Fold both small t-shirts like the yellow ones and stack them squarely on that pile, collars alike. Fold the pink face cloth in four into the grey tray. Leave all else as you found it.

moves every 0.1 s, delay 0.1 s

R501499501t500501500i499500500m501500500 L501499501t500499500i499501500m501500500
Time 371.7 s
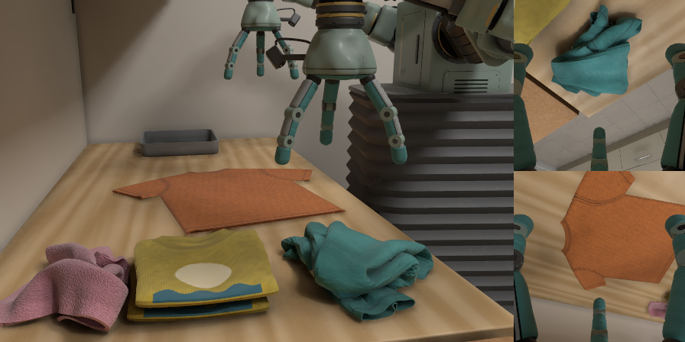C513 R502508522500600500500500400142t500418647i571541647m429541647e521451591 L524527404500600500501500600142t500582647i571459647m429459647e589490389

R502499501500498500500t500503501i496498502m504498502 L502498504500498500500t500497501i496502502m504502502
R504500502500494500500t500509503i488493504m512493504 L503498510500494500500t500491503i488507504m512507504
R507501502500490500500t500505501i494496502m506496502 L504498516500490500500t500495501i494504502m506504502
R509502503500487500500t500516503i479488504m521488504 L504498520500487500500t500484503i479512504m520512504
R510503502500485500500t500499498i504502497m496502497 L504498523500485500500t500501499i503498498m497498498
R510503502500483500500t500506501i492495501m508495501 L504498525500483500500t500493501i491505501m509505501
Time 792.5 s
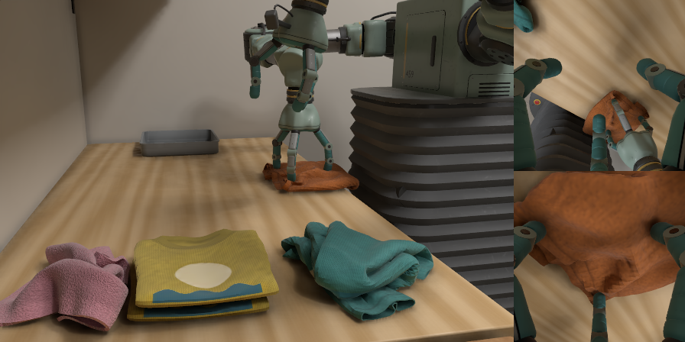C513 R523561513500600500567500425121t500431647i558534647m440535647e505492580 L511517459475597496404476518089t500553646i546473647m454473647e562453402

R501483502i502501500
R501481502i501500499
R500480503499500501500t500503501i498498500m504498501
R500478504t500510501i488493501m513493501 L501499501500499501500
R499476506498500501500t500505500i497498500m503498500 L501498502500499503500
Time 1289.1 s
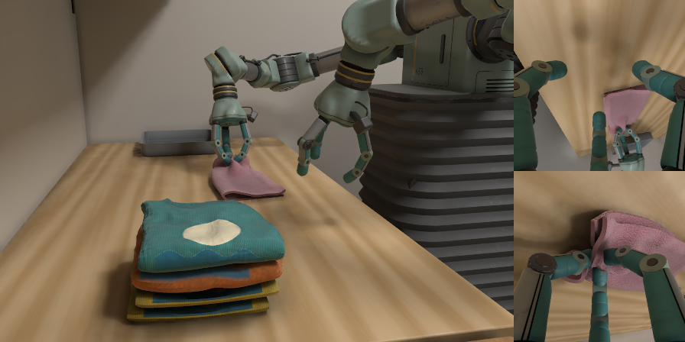C513 R485560533509595469525467409006t500490643i510505643m490506643e521513609 L527545452475594522424495435079t500548647i541476647m459476647e595470396

R502486495506500502500
R502486495507500502500
R502486495506500502500
R503487494507500502500
R503488494506500502500
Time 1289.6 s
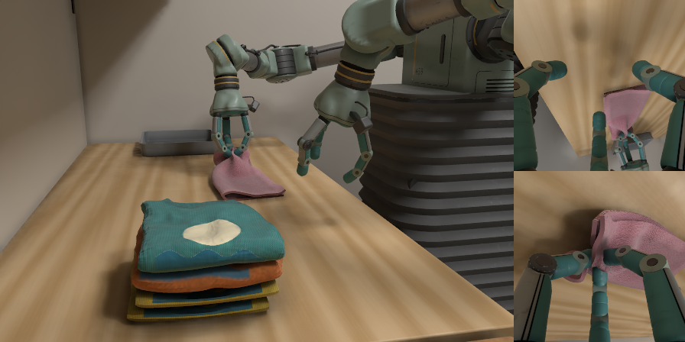C513 R485555531507597478526477406006t500490643i510505643m490506643e518506604 L527545452475594522424495435079t500548647i541476647m459476647e595470396

R503489494506500502500
R503490494506500502500m524486482
R503491494506500502500
R503493495505500501500
R503494495504500501500
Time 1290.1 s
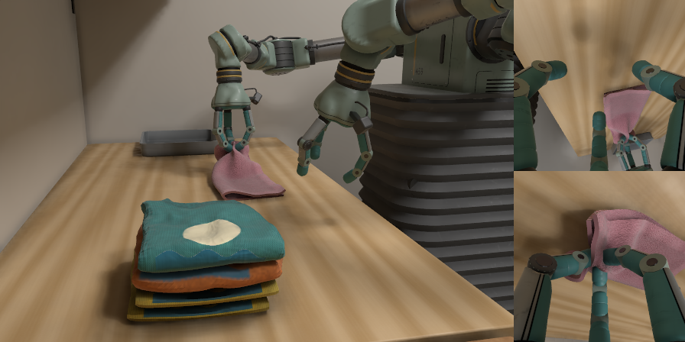C513 R486552528504599487526486405006t500489643i510505643m490506643e517501599 L527545452475594522424495435079t500548647i541476647m459476647e595470396

R502495496504500501500
R502496496503500501500
R502497498502500501500
R501498500
R501498501
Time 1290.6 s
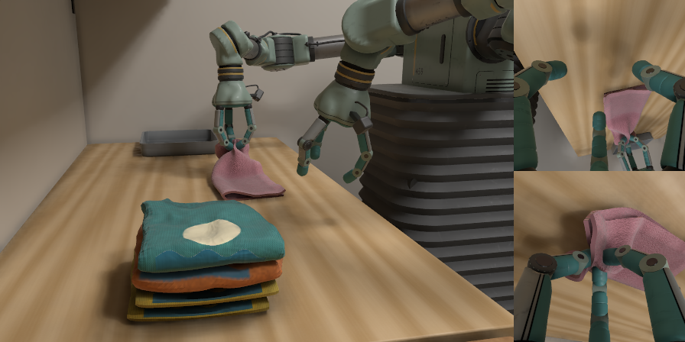C513 R486550527503600491526491404006t500489643i510505643m490506643e516498595 L527545452475594522424495435079t500548647i541476647m459476647e595470396

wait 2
R501499502
R501499503 B500502500
R501499505 B501504500
R501499507 B501506500
R501498509 B502507500
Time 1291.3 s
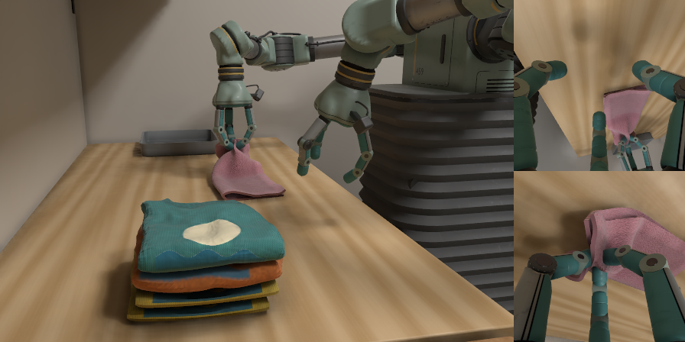C513 R486550526503600491526491404006t500489643i510505643m490506643e516498595 L527544451475594522424495436079t500548647i541476647m459476647e595470396

R501499512 B502509500
R501498514 B502511500
R500499516 B502513500
R501498517 B502514500
R501498518 B503515500
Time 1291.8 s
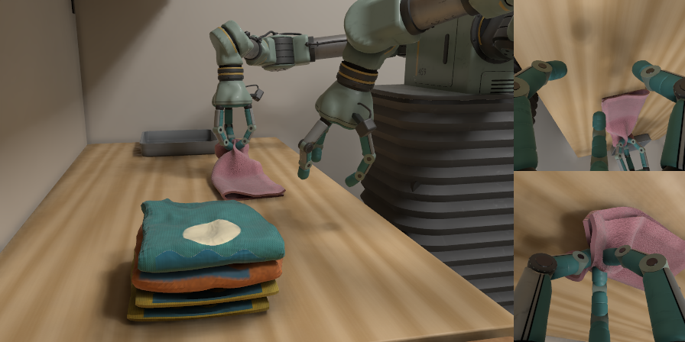C513 R486550526503600491526491404006t500489643i510505643m490506643e516498594 L527545446475594522424495435079t500548647i541476647m459476647e595470391

R501499520 B503516500
R501499521 B503517500
R501499521 B503517500
R501498521 B503517500
R501498522 B503516500
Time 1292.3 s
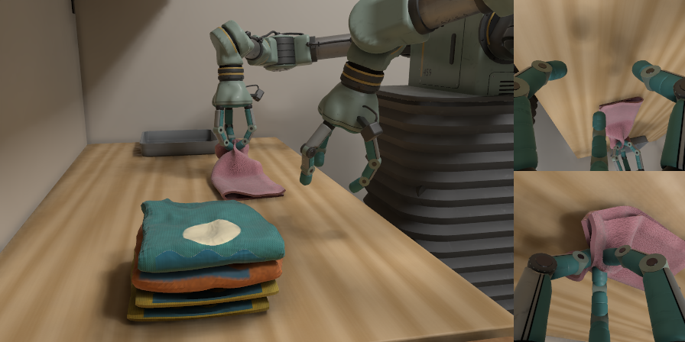C513 R486550526503600491526491404006t500489643i510505643m490506643e517498593 L527545437475594522424495435079t500548647i541476647m459476647e595470382

R501499521 B503516500
R501499521 B503515500
R501499519 B503515500
R501499518 B503514500
R501499517 B503513500
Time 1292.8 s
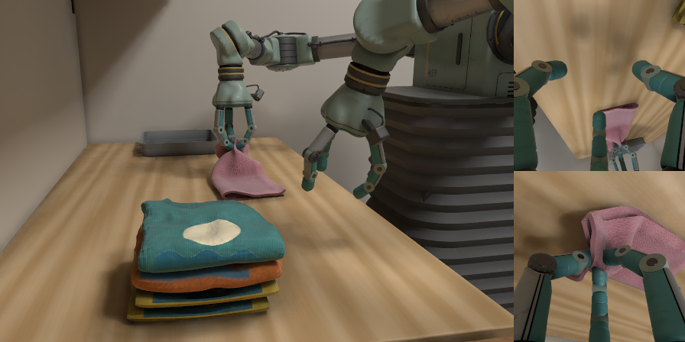C513 R486550526503600491526491404006t500489643i510505643m490506643e519498592 L527545429475594522424495435079t500548647i541476647m459476647e595470374

R501499515 B502511500
R501499513 B502509500
R501498511 B501507500
R501498509 B501505500
R501499506 B500504500
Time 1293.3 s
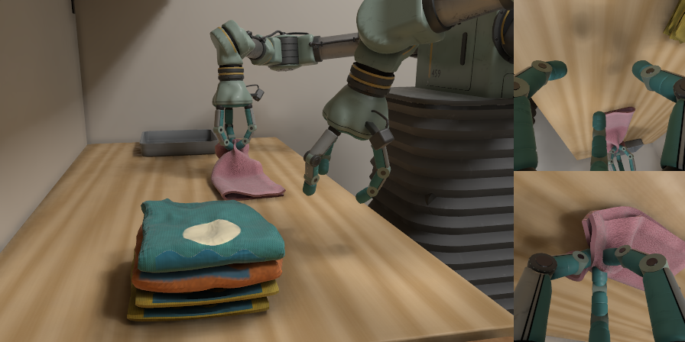C513 R486550526503600491526491404006t500489643i510505643m490506643e521498592 L527545424475594522424495435079t500548647i541476647m459476647e595470369

hold
hold
hold
hold
R501497499502500501500 L502498501
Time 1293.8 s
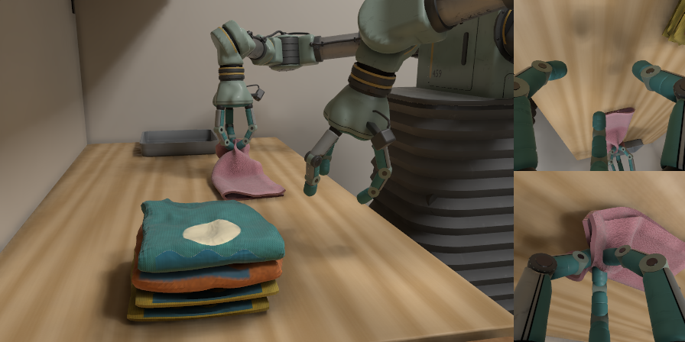C513 R487550526503600491526491404006t500489643i510505643m490506643e521498592 L527545423475594522424495435079t500548647i541476647m459476647e595470367

R502494496504500501500 L504498500
R503492493505500502500 L505498500501500500500
R503492492506500502500 L506498500
R504492492506500502500m524486482 L506498500
R503492492507500502500 L506498500
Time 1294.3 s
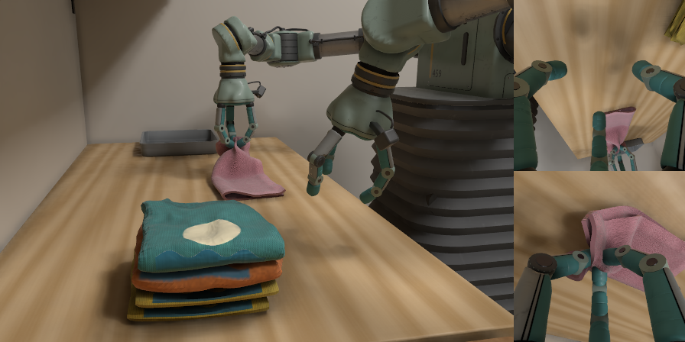C513 R487548524501600498526498404006t500489643i510505643m490506643e519494587 L529544423476594523424496435079t500548647i541476647m459476647e596471367

R504492491507500502500 L506498500501500501500
R504492490508499503500 L507498500
R504492489509499503500 L507498500
R505492488509499503500 L508498500501500500500
R505493487510500503500 L508498500501500500500
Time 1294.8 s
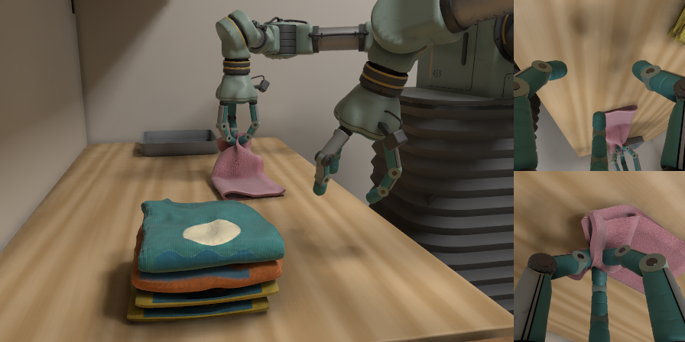C513 R488546520498600509527509404006t500489643i509504642m490505643e517490581 L531544423475594524424496436079t500548647i541476647m459476647e599472366

R505495487510500503500 L509498500502500500500
R504497487511500504500 L509497501
R505498487511500504500t500519488 L509497500
R505499487511500504500 L509497500501500501500e507508498
R505499487511500503500 L509498500e508511497
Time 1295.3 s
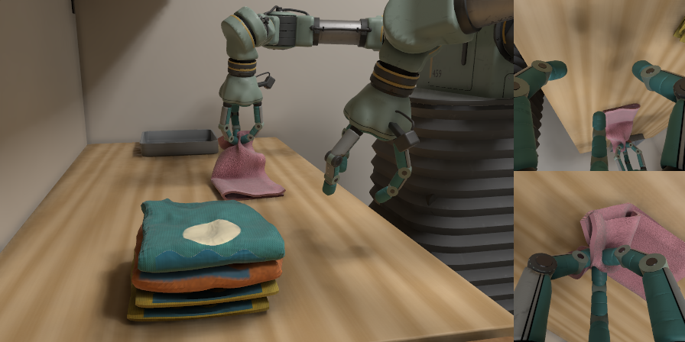C513 R489544514493597524526525407006t500489644i509504642m490505643e515483569 L534544422475593526424497435079t500548647i541476647m459476647e603473365

R505499487510500503500 L509498500502500500500e510509496
R505500487510500503500 L509498500
R505500488509500503500 L508497500501501500500
R505500489509500503500 L508498501501501501500
R504500490508500503500 L507498501
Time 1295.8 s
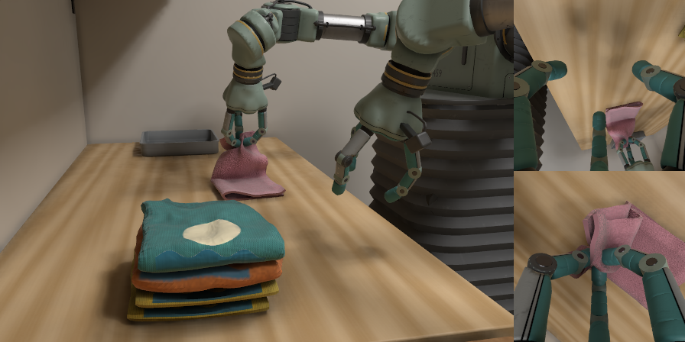C513 R491545509489592538525539412006t500489644i509504642m491505642e515479555 L537543422475593528423498436079t500548647i541476647m459476647e607476363

R504500491507500503500 L506498501
R504501492507500502500 L506498501501500500500
R504501493506500502500t500520488 L505497501
R503501494506500502500 L505498501
R503501494505500502500 L505498500
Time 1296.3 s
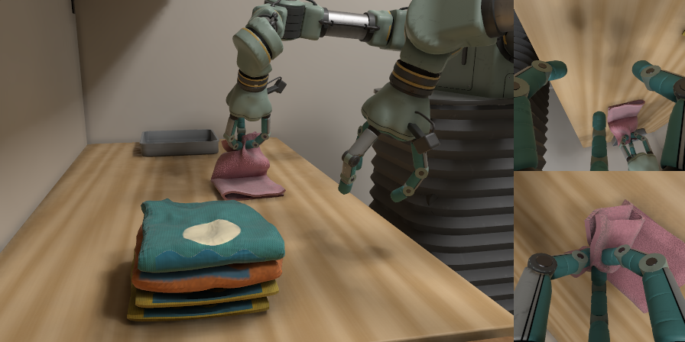C513 R492545505487587548523549416005t500488644i509504642m491505642e516477545 L540543422474592529423499436079t500548647i541476647m459476647e610477363

R502501496504500501500i476488482
R502500498
hold
hold
hold
hold
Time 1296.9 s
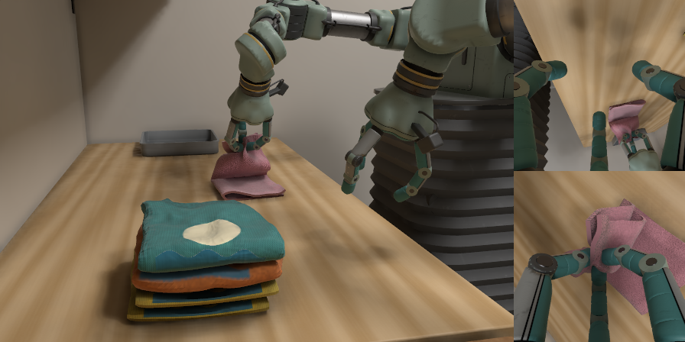C513 R492546504486585551523553419005t500489644i509504642m491505642e517477540 L541543421474592529423499436079t500548647i541476647m459476647e611478362

hold
R502499499501500501500
R502500497502500502500
R503501495503500502500
R503501494504500502500
R504501494505500503500
R504502493505499503500
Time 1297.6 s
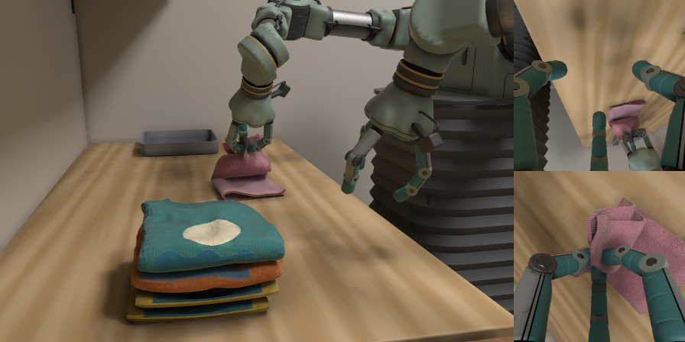C513 R493546502484583554522556420005t500488644i509504642m491505642e518477537 L541543421474592529423499436079t500548647i541476647m459476647e611478362

R504502493506499504500
R505503492506499504500
R505504492507500504500
R505505491507500504500
R504506491507500504500
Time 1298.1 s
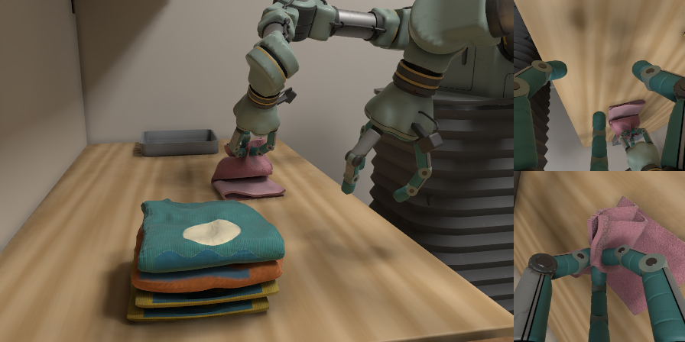C513 R494548499480577561519564426005t500488644i509504642m491505642e520478528 L541543421474592529423499436079t500548647i541476647m459476647e611477362

R504506492507499504500
R504506493506499504500
R504506493506499504500
R503506494506500504500i476488483
R503506494506500504500
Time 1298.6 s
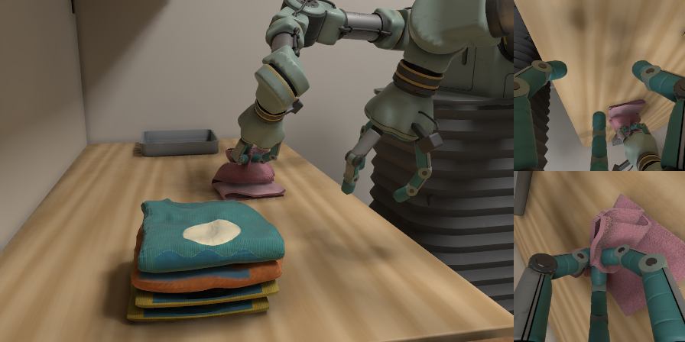C513 R495550495475569568516572433005t500488644i509504642m491505642e524481518 L541543421474592529423499436079t500548647i541476647m459476647e611477362

R503505495505500503500t500521487
R503505496505499503500
R502505497504499502500
R502504498504499502500
R502502499
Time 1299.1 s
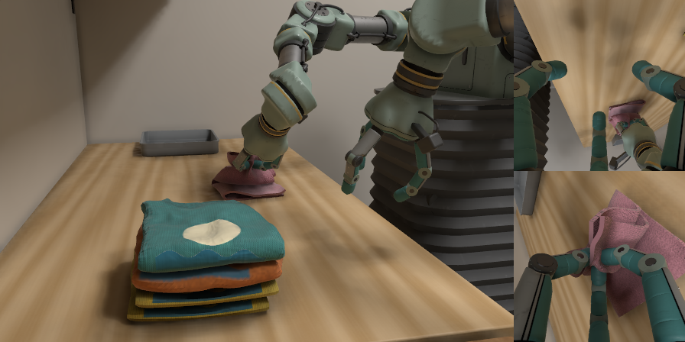C513 R496553493472562573513578439005t500488645i509503642m490505642e528485511 L541543421474592529423499436079t500548647i541476647m459476647e611477362

hold
hold
hold
R500499502
R500499504 B500502500
R500499506 B500505500
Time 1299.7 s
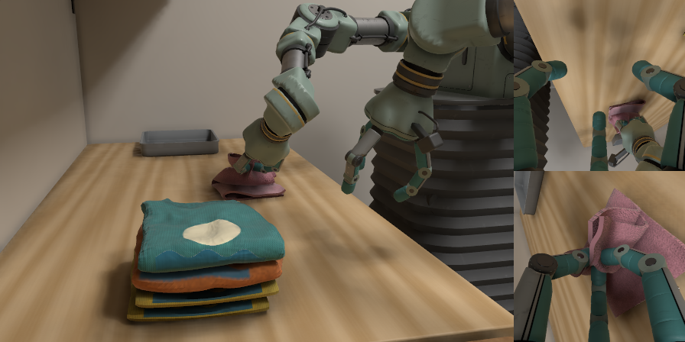C513 R496554492471560574513579440005t500488645i509503642m490505642e529486510 L541543421474592529423499436079t500548647i541476647m459476647e611477362

R500499508 B500507500
R500498510e494503508 B500509500
R499498513 B501511500
R498498516 L501498502 B501512500
R498499518500501500500 B501513500
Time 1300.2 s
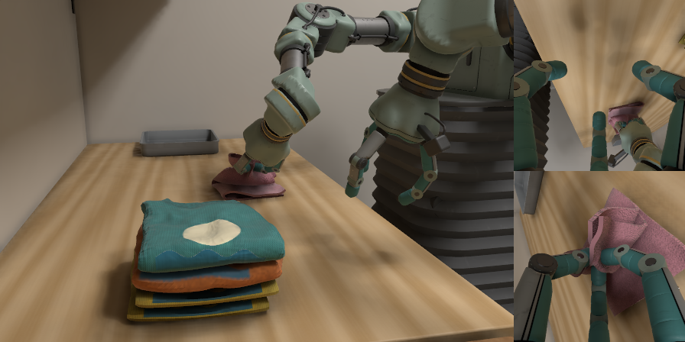C513 R496554492471560574513579440005t500488645i509503642m490505642e528486509 L541543417474592529423499436079t500548647i541476647m459476647e612478359

R498499519 B500515500
R499498520 B500516500
R498498520 B500517500
R498498521 B501517500
R497499522 B501517500
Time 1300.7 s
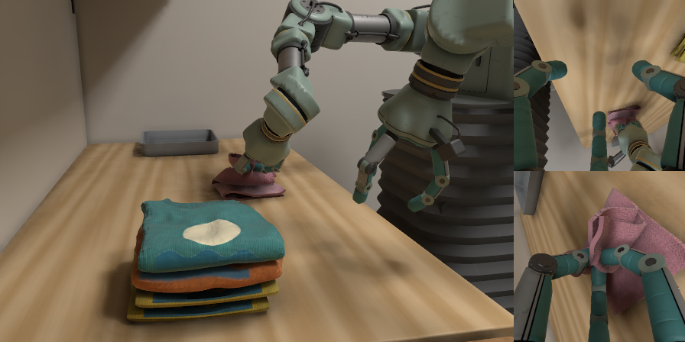C513 R496554491472561574513579440005t500488645i509503642m490505642e525483508 L543543409474592529423499436079t500548647i541476647m459476647e613478351

R497499521 B501516500
R498499520 B501515500
R499499518 B501514500
R499499517 B500513500
R499499515 B500511500
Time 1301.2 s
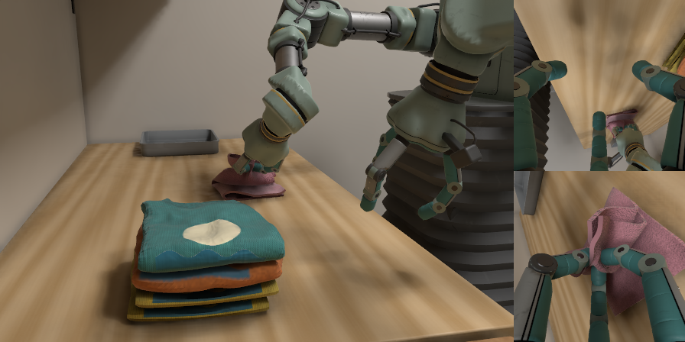C513 R496554492472561574513579440005t500488645i509503642m490505642e523482508 L543543401474592529423499436079t500548647i541476647m459476647e614478343

R499498513 B500509500
R499498511 B500507500
R499499509 B500506500
hold
hold
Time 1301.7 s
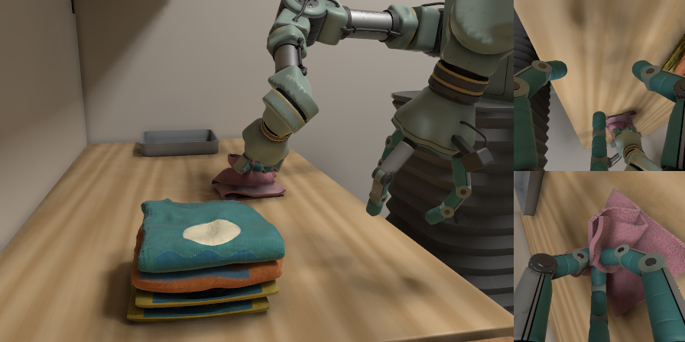C513 R496554492472561574513579440005t500488645i509503642m490505642e522481507 L544543397474592529423499436079t500548647i541476647m459476647e615478338

hold
hold
R501499500501500500500
R502499497502500500500
R502499496503500501500
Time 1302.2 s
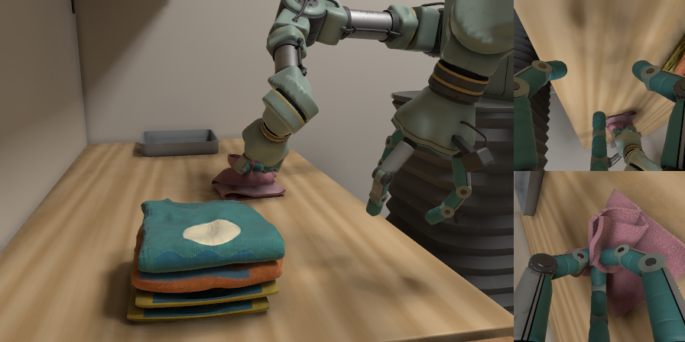C513 R496554492472560575513579441005t500488645i509503642m490505642e522481507 L544543398474592529423499436079t500548647i541476647m459476647e615478338

R503499496503500501500
R503500496503501501500
R503500494503501501500m525487482
R503501493504500501500
R503501492505500501500
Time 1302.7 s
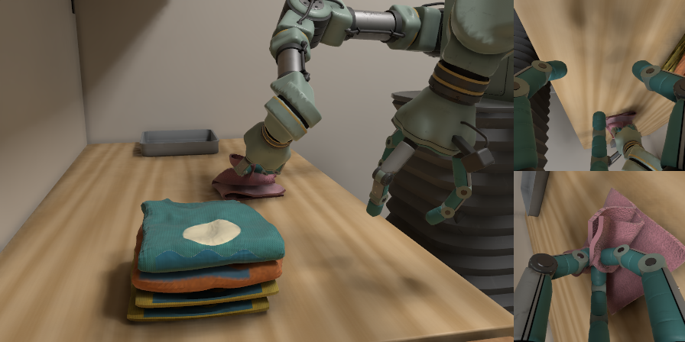C513 R497554490472556578511582444005t500488645i509503642m491504643e524481503 L544543397474592529423499436079t500548647i541476647m459476647e615478338

R503501492505500501500i476488482
R503501492505500501500
R503501493504500501500
R504502493504500501500
R503502493504500501500
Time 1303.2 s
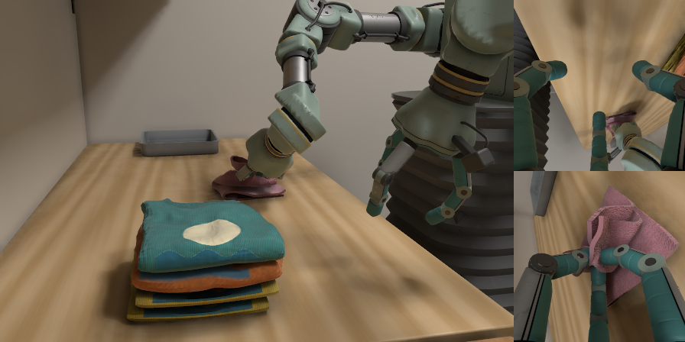C513 R498555486471551581510586450005t500488645i509503642m491504643e527484495 L544543397474592529423499436079t500548647i541476647m459476647e615478338

R503502494504500501500
R502501495503500501500
R502501496502500501500
R502501498
R502500499
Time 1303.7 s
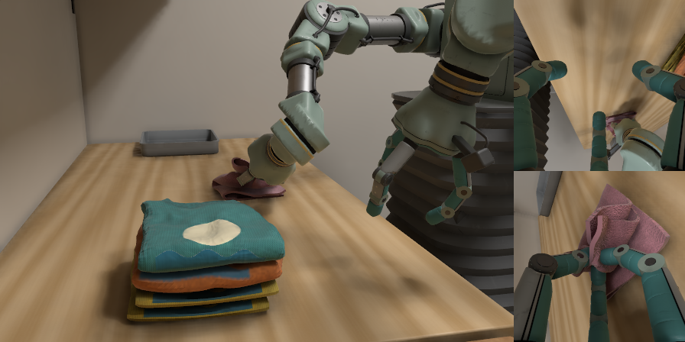C513 R498556483471546584509588454005t500488645i509503642m491504643e530487490 L544543397474592529423499436079t500548647i541476647m459476647e615478338

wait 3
Rt500520488i478490485m522488484
Rt500509495i490496495m511495494
R501498500t500496500i504504502m497503502
R501498500499501500500t500492502i509507504m491506504
Rt500489502i512509504m489508504
R501499500m490507502
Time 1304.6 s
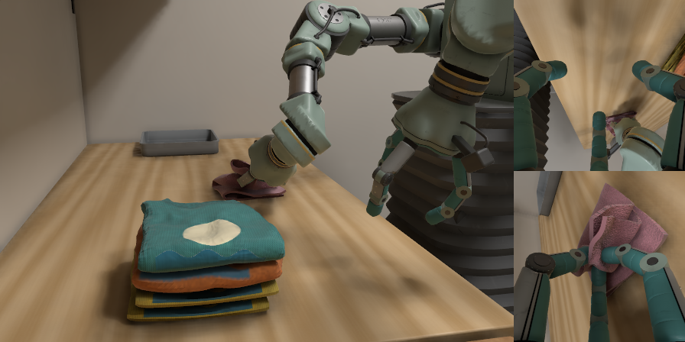C513 R499556483471546584509588454014t500484645i513506644m487507645e530487489 L544543397474592529423499436079t500548647i541476647m459476647e615478338

R501499500499500500500t500494500m494504501
Rm497501500
Rt500497500i502502500m498501500
R501498500499500500500t500497500i503502500m497501500
Rt500497500
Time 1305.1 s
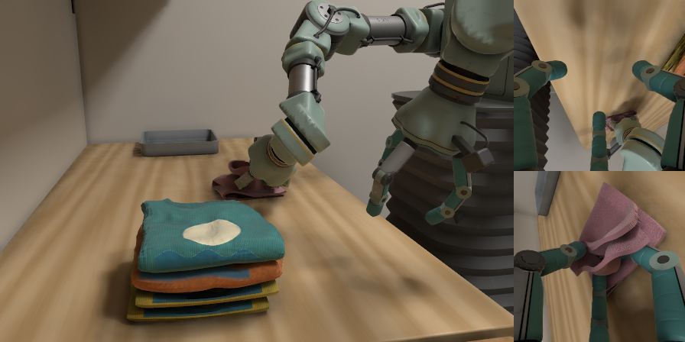C513 R499557482471547583509588453035t500474647i522513647m477513647e530487489 L544543397474592529423499436079t500548647i541476647m459476647e615478338

R501498500499500499500
hold
hold
hold
R502499498498500500500
R503499495496500500500
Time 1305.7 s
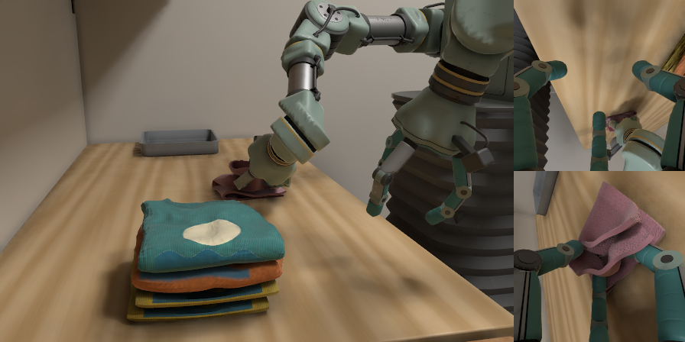C513 R499556482472548583510587452041t500471647i524514647m475514647e530487489 L544543397474592529423499436079t500548647i541476647m459476647e615478338

R504499492495500499500
R504498492494500498500
R504498492494499498500
R503498492493499498500
R504498491493499498500
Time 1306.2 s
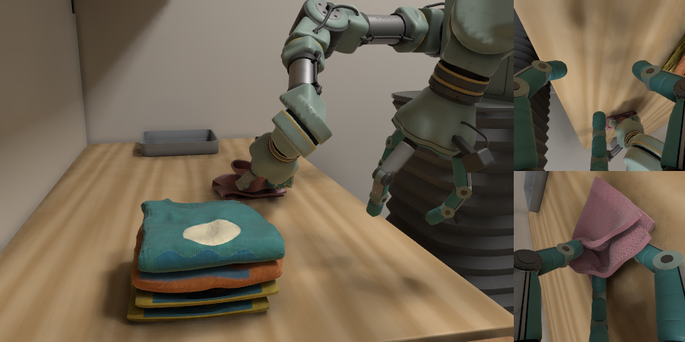C513 R500557479472554579511584447041t500471647i525514647m475514647e530486490 L544543397474592529423499436079t500548647i541476647m459476647e615478338

R504498490492500498500
R504498490492500498500
R504498490492500498500t500499500i501501500m500501500
R504497490491499498500
R505495489491499497500m499501500
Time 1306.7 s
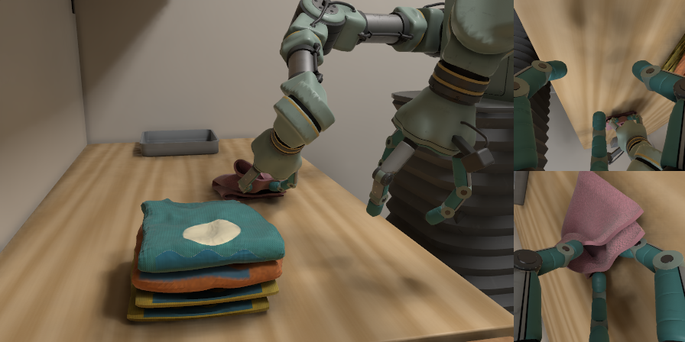C513 R501557474473563573514577438041t500471647i525514647m475514647e529485492 L544543397474592529423499436079t500548647i541476647m459476647e615478338

R505493489490499497500e495500508
R505492489490500497500t500499500i501500500
R504491490489500497500
R503491492489500497500t500499500i501501500m499500500
R502490495489500496500t500499500
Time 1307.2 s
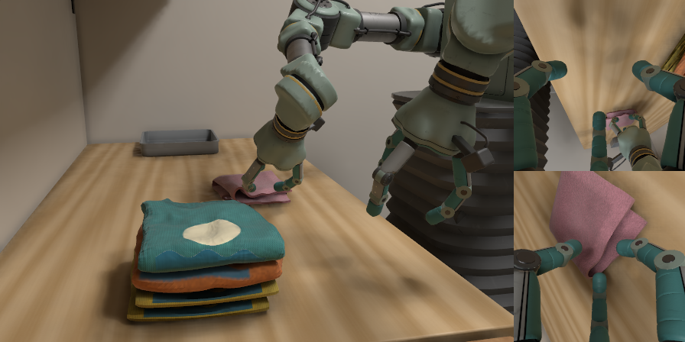C513 R502555468475574563517567428044t500470647i526515647m474515647e527483496 L544543397474592529423499436079t500548647i541476647m459476647e615478338

R502489498489499496500t500498500i502501500m498501500
R501488501489500497500
R501488502489499497500t500498500i503501500m498502500
R501488503490500497500t500498500
R500487503490500497500t500498500m498501500
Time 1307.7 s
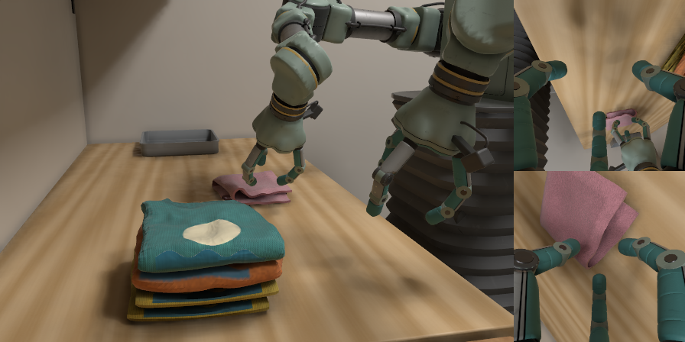C513 R503551467479584550521554418049t500468647i528516647m472516647e524480504 L544543397474592529423499436079t500548647i541476647m459476647e615478338

R500486504491500497500t500498500
R500486504491499497500t500498500i502501499m498501499
R501486505491499497500
R501486505492500498500t500498500i502501500m498501500
R501487506493500498500
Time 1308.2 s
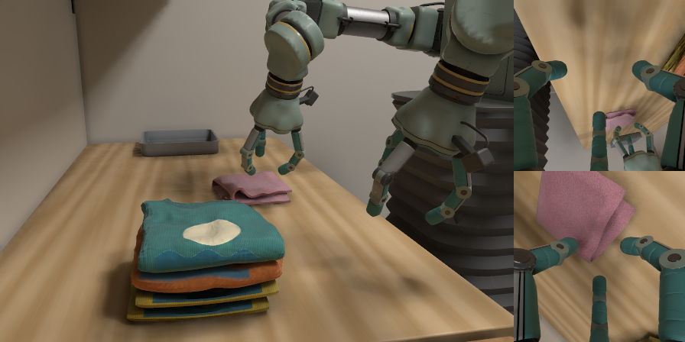C513 R503546467482591538523541412054t500465647i530517646m470518647e521477514 L544543397474592529423499436079t500548647i541476647m459476647e615478338

R501487506493500498500i501501500m498501500
R500488507493500498500t500499500i501501500
R500488506494500498500t500499500i501501500
R500489507494500498500
R500489506495500498500
